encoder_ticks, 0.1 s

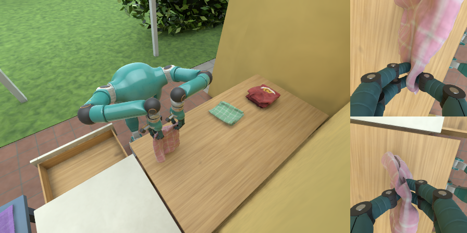R joints 142 57 -81 89 -64 99 49, 514 -92 1015, -1 0 -100, -96 -27 0, 0, tips 0 -15 145, 12 1 147, -12 3 146. L joints 138 48 -72 85 -70 103 -93, 511 40 1014, 1 0 -100, -96 -27 -1, 0, tips 0 13 145, 12 -4 146, -12 -1 146. Torso joints 339. Base. Camera 983 -272 1763, -55 35 -76, 51 86 2
3664,2700,1121,3062,1316,3177,2603,0,0,-15,145,12,1,147,-12,3,146,3617,2595,1224,3017,1255,3222,989,0,0,13,145,12,-4,146,-12,-1,146,339,0,0,2048

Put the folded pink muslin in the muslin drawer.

3665,2707,1122,3070,1317,3174,2610,0,0,4,136,12,-14,139,-12,-11,139,3618,2593,1224,3018,1255,3222,991,0,0,-6,136,12,10,139,-12,12,139,339,-26,-19,2050
